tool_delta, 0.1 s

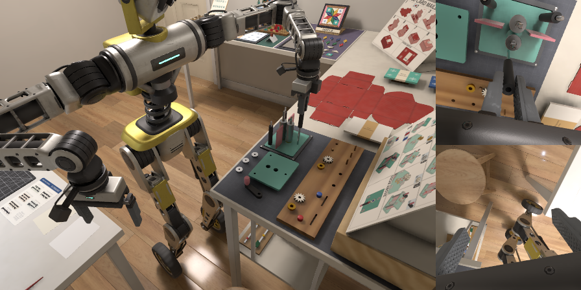R -284 519 371, 0 100 0, -99 0 12, 110. L 247 542 800, 0 100 -1, 62 0 79, 15. Base. Camera 715, -5 65 76, 100 8 0

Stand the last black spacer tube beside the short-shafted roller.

R500500500 L500500509500500500485 B500500500
